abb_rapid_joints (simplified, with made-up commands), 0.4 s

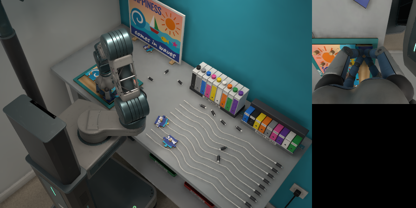R joints 53 -118 13 132 0 35 -64, 284 129 45, 0 0 -100, -62 78 0, 6, tips 0 -12 157, 12 0 157, 0 13 157, -13 0 157. Torso joints 561. Base. Camera -429 -682 1270, 51 37 -77, 60 -80 1
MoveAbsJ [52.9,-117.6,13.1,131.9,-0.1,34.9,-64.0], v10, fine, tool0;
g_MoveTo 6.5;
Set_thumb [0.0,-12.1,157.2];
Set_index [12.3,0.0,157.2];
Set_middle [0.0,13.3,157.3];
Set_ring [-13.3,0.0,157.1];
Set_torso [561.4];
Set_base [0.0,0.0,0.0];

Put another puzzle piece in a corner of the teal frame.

MoveAbsJ [52.8,-117.4,14.9,132.5,-0.1,32.4,-64.0], v30, fine, tool0;
g_MoveTo 0.0;
Set_thumb [0.0,-2.2,152.2];
Set_index [-1.8,0.0,149.3];
Set_middle [0.0,-2.3,148.8];
Set_ring [1.5,0.0,149.0];
Set_base [0.1,0.0,0.0];
